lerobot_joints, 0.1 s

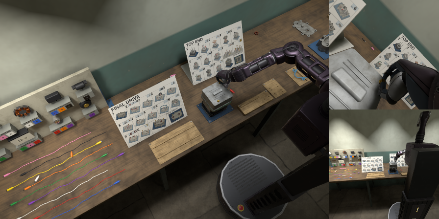R joints 84 11 -111 88 44 -63 91, 550 57 193, 0 1 -100, 100 8 0, 0, tips 14 30 90, 16 48 93, 6 37 53, -9 35 47, -18 35 43. Torso joints 800. Base. Camera -44 695 1407, 44 -19 -88, -49 -87 -5
{"j1.pos": 84.4, "j2.pos": 11.0, "j3.pos": -110.6, "j4.pos": 87.5, "j5.pos": 44.3, "j6.pos": -62.9, "j7.pos": 91.4, "grip.pos": 0, "thumb_x.pos": 14.3, "thumb_y.pos": 30.4, "thumb_z.pos": 90.1, "index_x.pos": 15.8, "index_y.pos": 48.2, "index_z.pos": 92.6, "middle_x.pos": 5.5, "middle_y.pos": 37.3, "middle_z.pos": 53.0, "ring_x.pos": -8.6, "ring_y.pos": 35.2, "ring_z.pos": 47.3, "little_x.pos": -18.1, "little_y.pos": 34.6, "little_z.pos": 43.3, "t1.pos": 799.8, "forward.pos": 0.0, "left.pos": 0.0, "turn_left.pos": 0.0}

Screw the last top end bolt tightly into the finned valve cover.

{"j1.pos": 84.6, "j2.pos": 9.6, "j3.pos": -110.9, "j4.pos": 86.8, "j5.pos": 45.3, "j6.pos": -65.9, "j7.pos": 95.3, "grip.pos": 0, "thumb_x.pos": 16.7, "thumb_y.pos": 45.4, "thumb_z.pos": 80.8, "index_x.pos": 18.8, "index_y.pos": 30.4, "index_z.pos": 80.3, "middle_x.pos": 5.5, "middle_y.pos": 36.8, "middle_z.pos": 53.6, "ring_x.pos": -8.3, "ring_y.pos": 35.0, "ring_z.pos": 47.5, "little_x.pos": -17.6, "little_y.pos": 34.2, "little_z.pos": 43.3, "t1.pos": 799.1, "forward.pos": -0.1, "left.pos": 0.1, "turn_left.pos": 0.0}
